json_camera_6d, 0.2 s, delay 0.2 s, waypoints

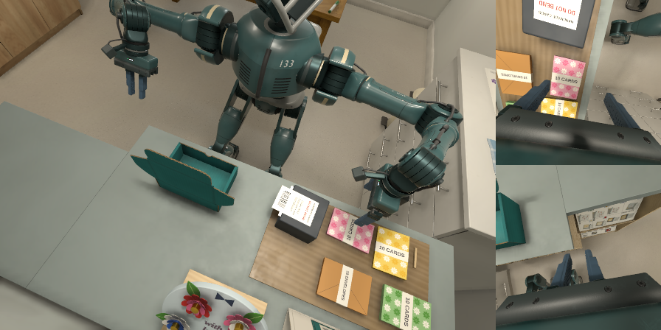R -343 -224 784, -25 76 60, -93 -37 8, 26. L 308 102 667, -11 47 87, 43 -77 47, 102. Base. Camera 741, 10 -47 -88
{"right": {"position": [-0.343, -0.224, 0.784], "rotation": [-0.287, 0.539, -0.792, -0.925, -0.370, 0.083], "gripper": 0.026}, "left": {"position": [0.308, 0.102, 0.667], "rotation": [-0.895, -0.430, 0.121, 0.433, -0.769, 0.470], "gripper": 0.102}, "base": [0.000, 0.000, 0.000]}

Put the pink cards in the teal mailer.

{"right": {"position": [-0.343, -0.223, 0.783], "rotation": [-0.287, 0.539, -0.792, -0.925, -0.370, 0.083], "gripper": 0.026}, "left": {"position": [0.308, 0.102, 0.667], "rotation": [-0.898, -0.423, 0.119, 0.426, -0.770, 0.474], "gripper": 0.102}, "base": [0.026, 0.046, 0.000]}
